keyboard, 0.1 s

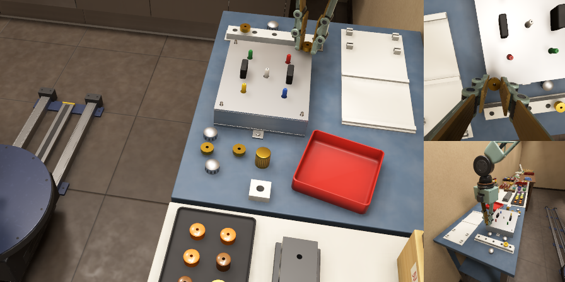R 236 701 955, 0 100 0, -90 0 44, 25. Camera 782, 1 74 67, 100 -1 0

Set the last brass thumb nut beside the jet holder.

> q9 x11
